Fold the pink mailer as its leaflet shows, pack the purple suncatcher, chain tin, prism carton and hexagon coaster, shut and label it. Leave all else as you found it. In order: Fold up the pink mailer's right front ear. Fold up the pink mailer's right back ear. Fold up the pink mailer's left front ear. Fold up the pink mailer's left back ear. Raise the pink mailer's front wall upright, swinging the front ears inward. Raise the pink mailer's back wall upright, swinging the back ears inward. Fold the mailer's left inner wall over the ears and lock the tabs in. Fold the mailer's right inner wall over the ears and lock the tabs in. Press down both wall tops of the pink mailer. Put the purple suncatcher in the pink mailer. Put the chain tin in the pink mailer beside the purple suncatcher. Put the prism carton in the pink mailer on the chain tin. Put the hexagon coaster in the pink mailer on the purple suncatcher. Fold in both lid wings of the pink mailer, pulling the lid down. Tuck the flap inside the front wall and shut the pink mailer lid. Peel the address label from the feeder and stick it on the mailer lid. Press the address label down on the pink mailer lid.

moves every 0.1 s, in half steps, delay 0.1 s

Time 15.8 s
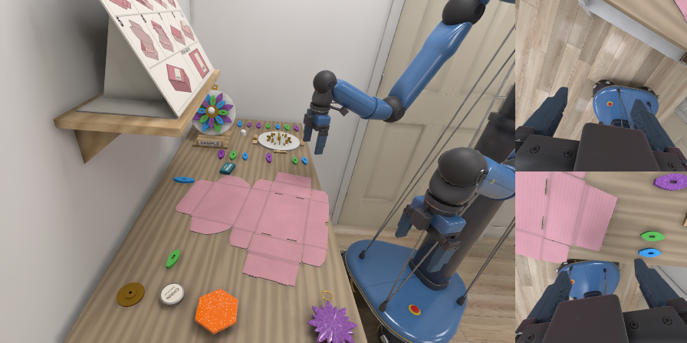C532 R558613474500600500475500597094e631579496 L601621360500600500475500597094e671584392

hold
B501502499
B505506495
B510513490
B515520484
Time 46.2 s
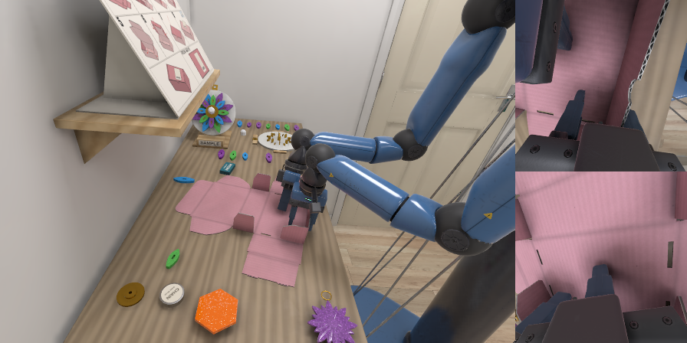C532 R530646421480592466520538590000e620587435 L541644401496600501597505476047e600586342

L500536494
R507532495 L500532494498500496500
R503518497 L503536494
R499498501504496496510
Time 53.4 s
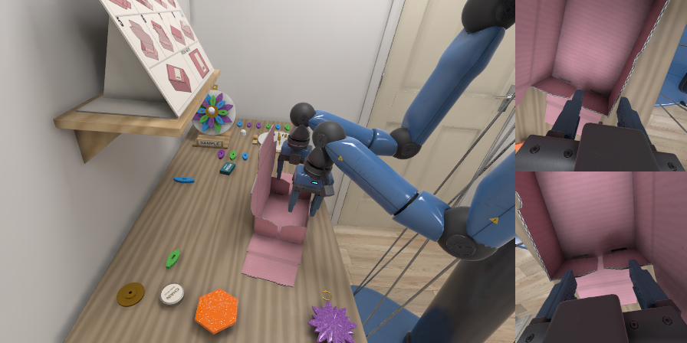C532 R538631442500600500403500524078e616586435 L538624394488599503599512498052e601586340

L466498448507444498500
L466498445504444498504
L464504441503446497500
L464506435504446496500
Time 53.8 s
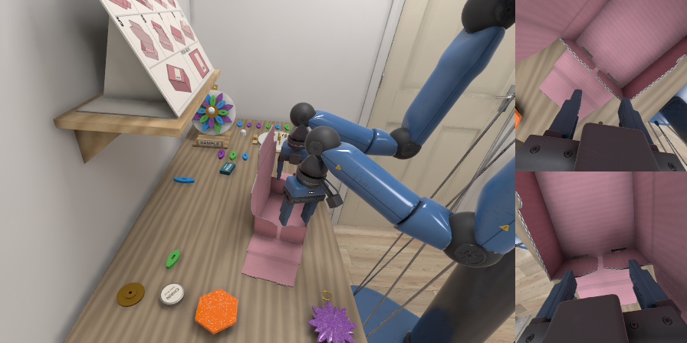C532 R538631442500600500403500524078e616586435 L531623382488599503591510540056e601587337

L462510428503444494500
L460514424500444494504
L460518419498446493500
L459520414498448490500
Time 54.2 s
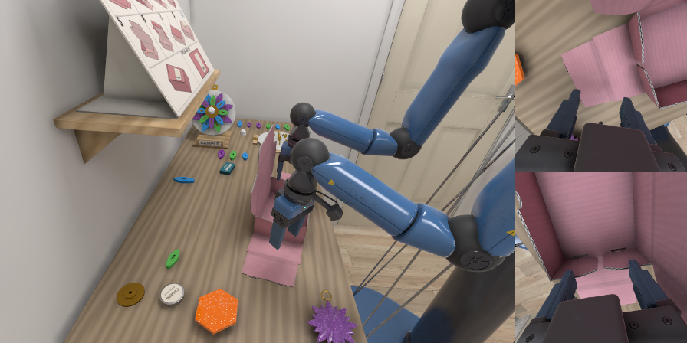C532 R538631442500600500403500524078e616586435 L522626364491600500563505577060e598586334

L457524413498446490500
L460528419498450493500
L470544444498464496500
L484556470498480496503
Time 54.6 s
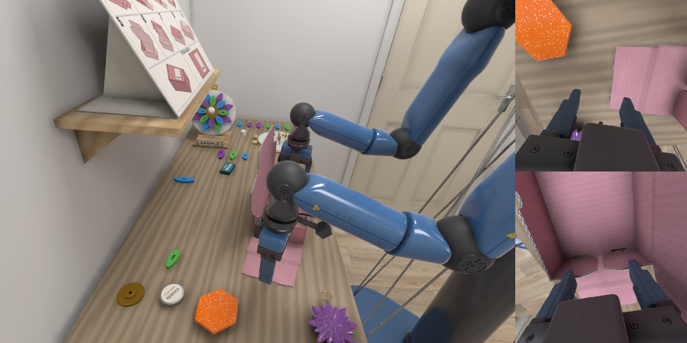C532 R538631442500600500403500524078e616586435 L514631345498600498530503595060e592585332

L491540489
hold
hold
L497502503
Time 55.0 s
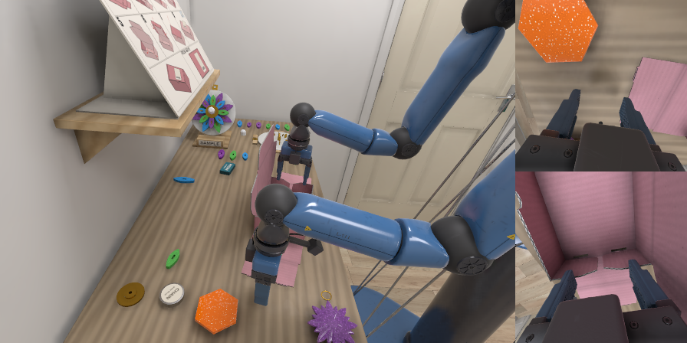C532 R538631442500600500403500524078e616586435 L513638343500600498524503597062e592585332

hold
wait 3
L496502504
L497502506
hold
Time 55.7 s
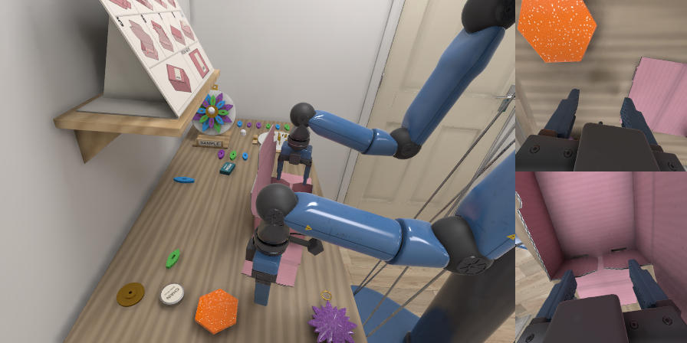C532 R538631442500600500403500524078e616586435 L513638343499600497525503597063e592585332

hold
hold
L494530500
L493556499497498500500
L496550502
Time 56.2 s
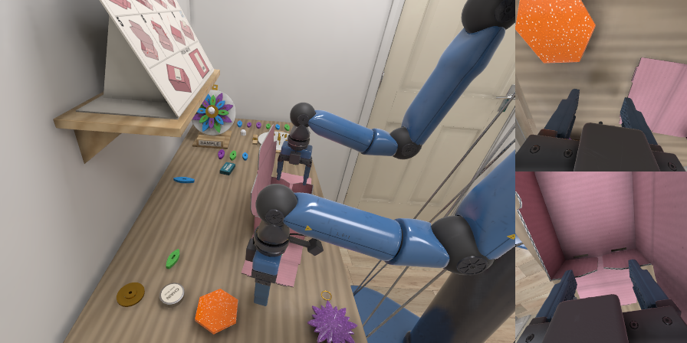C532 R538631442500600500403500524078e616586435 L513642343499600497524503597063e592585332

L497528503
L497512506
L499506510
L501506517
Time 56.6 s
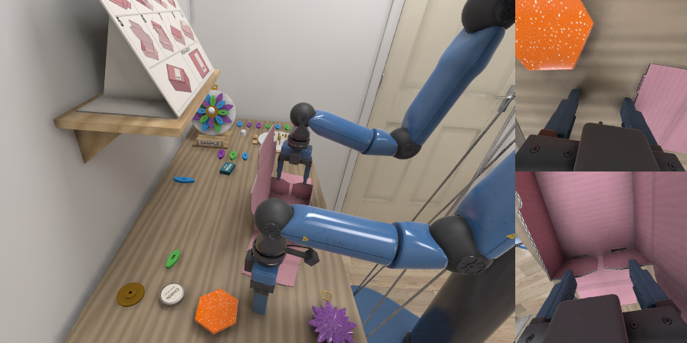C532 R538631442500600500403500524078e616586435 L513647343499600496524504597062e592585332

L503506524
L502504518
L499500513501500499500
L501500511511500497500
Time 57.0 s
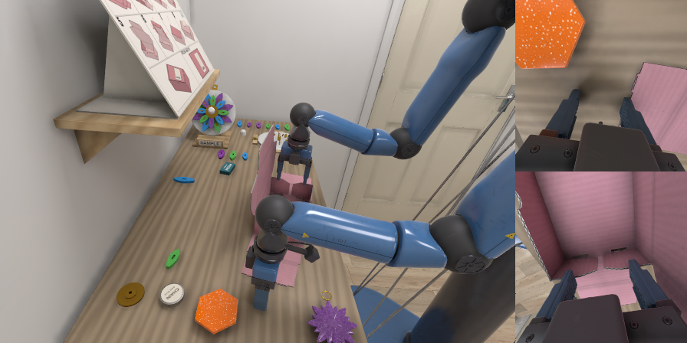C532 R538631442500600500403500524078e616586435 L513647345499600496524505597061e592585332

L501498514521500495500
L501494517526502491500
L501492517529502491500
L503490521532500491500
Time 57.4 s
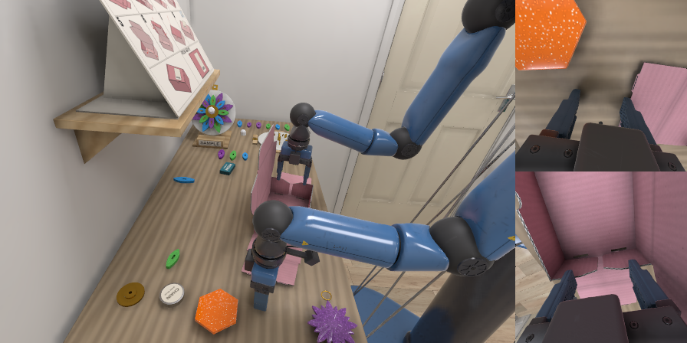C532 R538631442500600501403500524078e616586435 L513646345502600507524493597061e591585331

L504486528534500493500
L508480542535500491500
L512476556533502490500
L515486570526500491500
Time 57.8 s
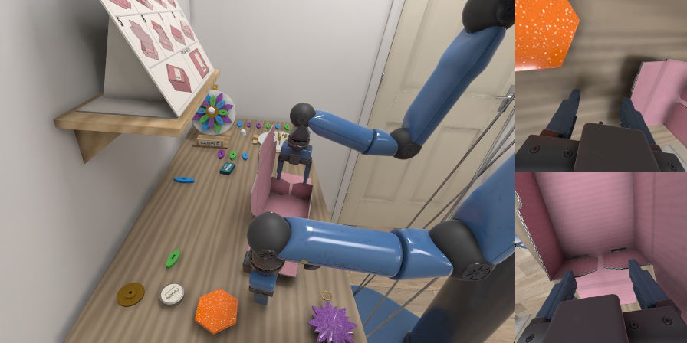C532 R538631442500600501403500524078e616586435 L514641348507595529523470593060e590585329

L514494571518500495500
L513484566515500495500
L512472564515500495500
L512470567517500496500
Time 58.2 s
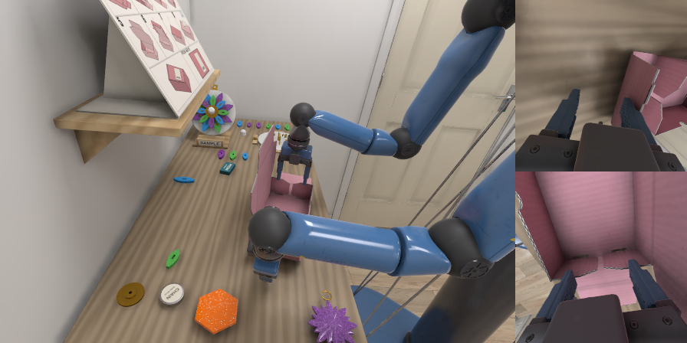C532 R538631442500600500403500524078e616586436 L518638362511589544521454586062e590585330

L512472567518500495500
L514482569518500495500
L512492570514500496500
L512500567507500498500
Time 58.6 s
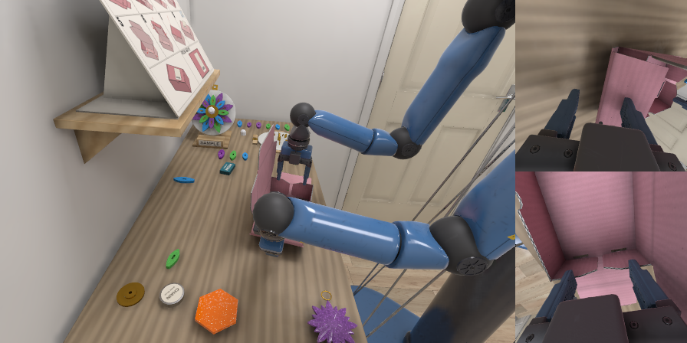C532 R538631442500600500403500524078e616586436 L521631376514582555520443580063e591585332

L510504560500500500497
L509504553487500502500
L507504546476500506493
L505512534469500507500
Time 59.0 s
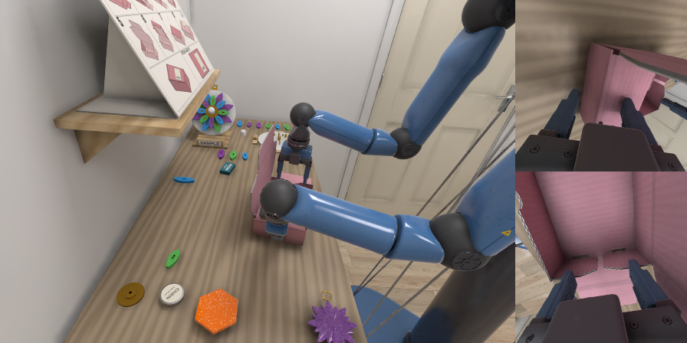C532 R538631442500600500403500524078e616586435 L525631389514582555520443580063e592585334

L500520521466500507491
L498530511464500508500
L497540506464500508492
L497546500464500508500
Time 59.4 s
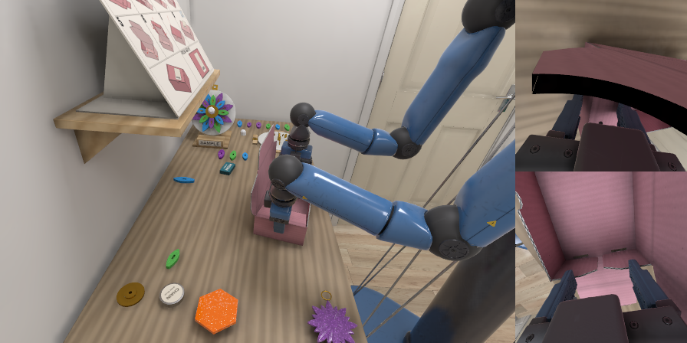C532 R538631442500600500403500524078e616586435 L526634394508594533522466591051e592584339

L496550499465500509493
L496542496469500507496
L496532496473500506490
L492518490480500504487
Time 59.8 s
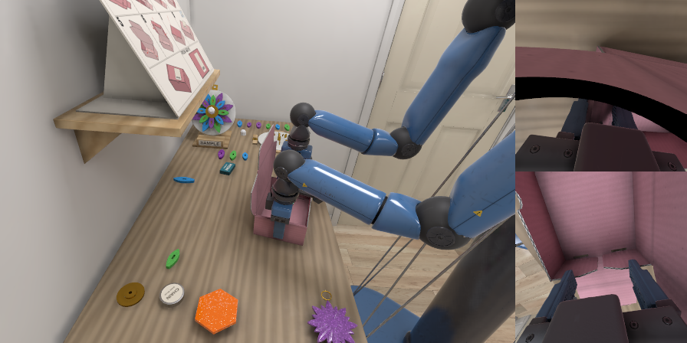C532 R538631442500600500403500524078e616586435 L526643393502600508524492597037e590583344

L492504485490500502473
L492500482494500500500
L492500479494500500500
L494502486494498500490
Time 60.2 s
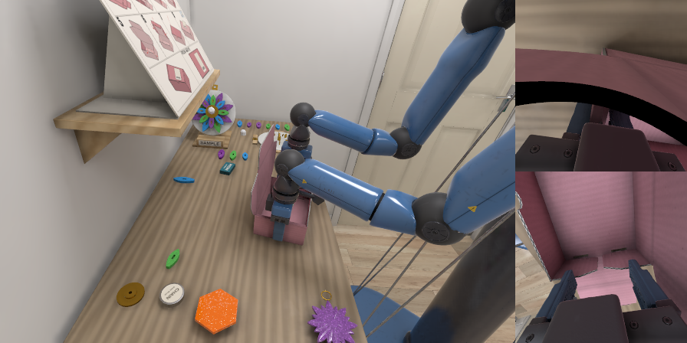C532 R538631442500600500403500524078e616586436 L525644391499600499525501597022e590583345

L494502495494498500493
L496502496494500500493
L496504496496500499493
hold
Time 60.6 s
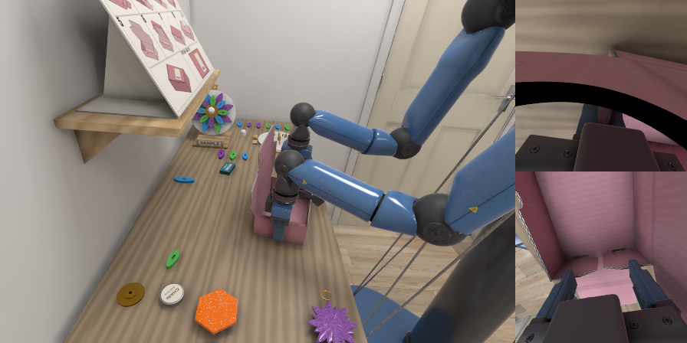C532 R538631442500600500403500524078e616586436 L525644389499600497525503597014e590583345

hold
L494502495
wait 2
L497512495496498499504
L498520493
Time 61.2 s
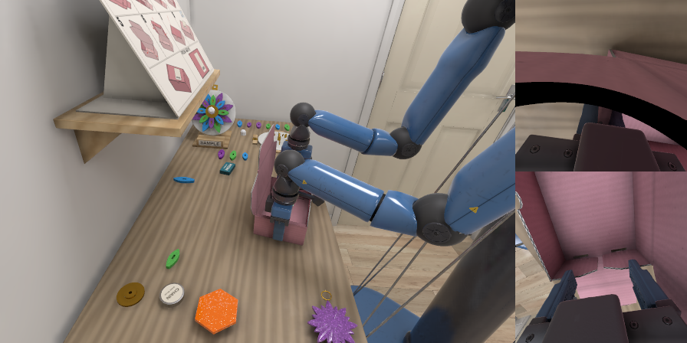C532 R538631442500600500403500524078e616586435 L525644390499600498525502597013e590583345

L501526493494498500500
L502536491
L505544491
L507546493496498499504
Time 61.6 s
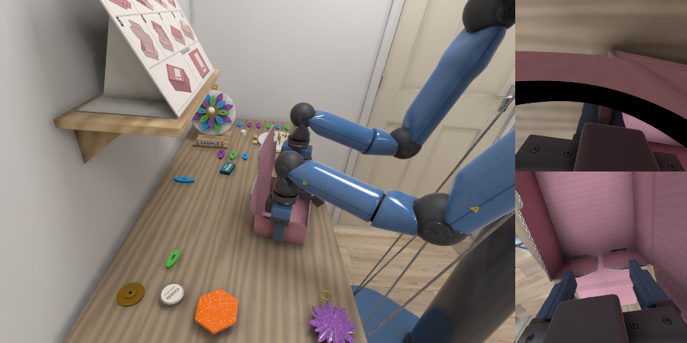C532 R538631442499600500403500524078e616586435 L525645389499600498524502597014e590583345

L507544490
hold
hold
R503526500
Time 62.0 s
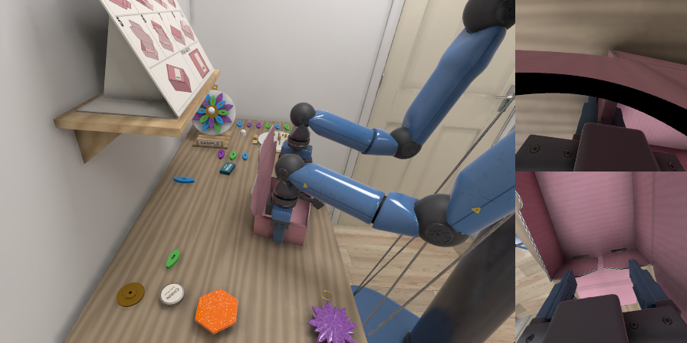C532 R538631442500600500403500524078e616586435 L525646390498600499524501597014e590583345

R501516499
R497508497
R496498499500502500500
R502484507502512510500
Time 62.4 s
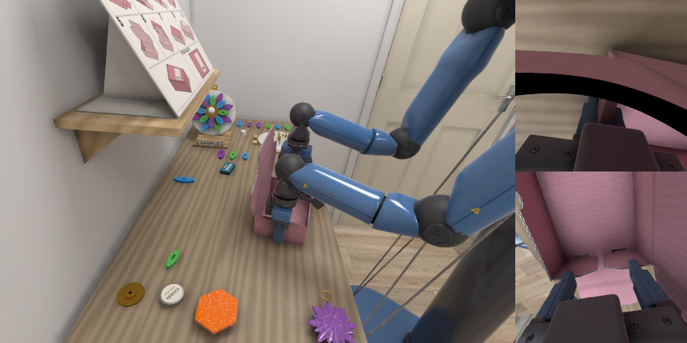C532 R538630442500600500403500525079e615586435 L525646390498600499524501597014e590583344

R508472521502524518496
R513480536501542514500
R515494546496554507492
R514500550495558503500
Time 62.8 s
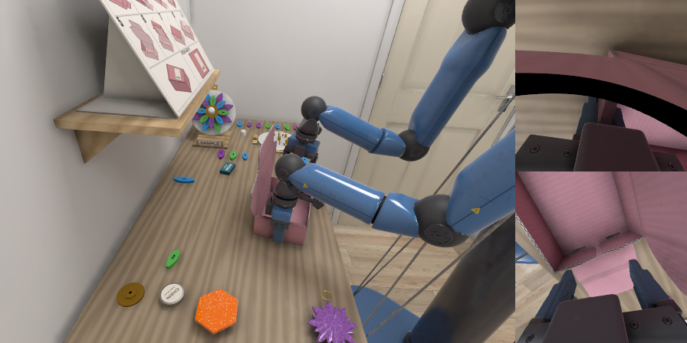C532 R541626448490600502412490547079e622587435 L525646390499600499524501597014e590583345

R513502552495558503488
R513504555496560502500
R510506558497560500494
R508510560497560497500
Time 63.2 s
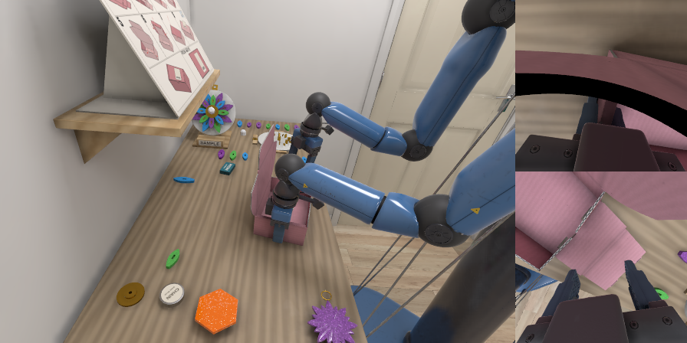C532 R546626461489599503447491584061e625587437 L525646390499600499524501597014e590583345

R506514562496558496493
R505516563497558495500
R504518565498560493493
R501520565497558492500
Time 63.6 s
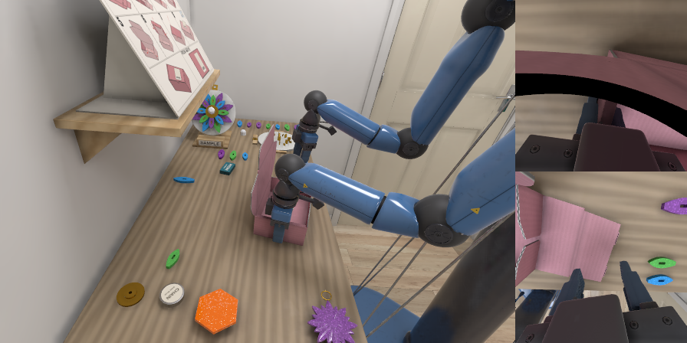C532 R548628473493600504483495598048e623587439 L525646390499600499524501597014e590583344

R501524562497556492497
R500540551498544493500
R499552534500530494500
R498538517500516497500
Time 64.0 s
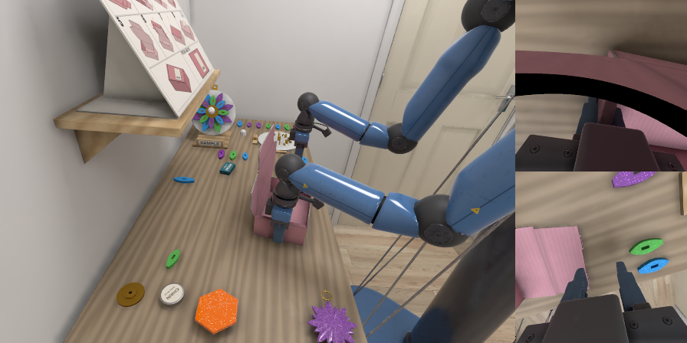C532 R549635485500600503520497598044e618586444 L525646390499600499524501597014e590583344

hold
hold
hold
hold
